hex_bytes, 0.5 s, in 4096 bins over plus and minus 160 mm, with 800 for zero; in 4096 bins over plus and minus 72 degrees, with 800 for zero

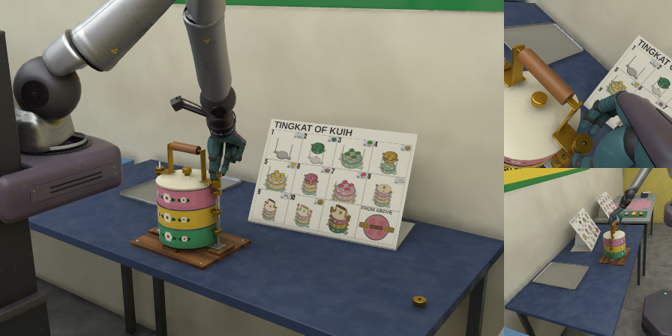R -89 448 1406, -16 99 5, 29 0 96, 31, tips 15 22 124, 24 68 125, 6 68 126, -10 43 56, -22 42 51. Base. Camera 659, 0 30 95, 100 1 0

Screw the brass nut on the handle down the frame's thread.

7EE7FB80486D8065ADB3580080080080080080080080F8018027EA8308087E082F800800800
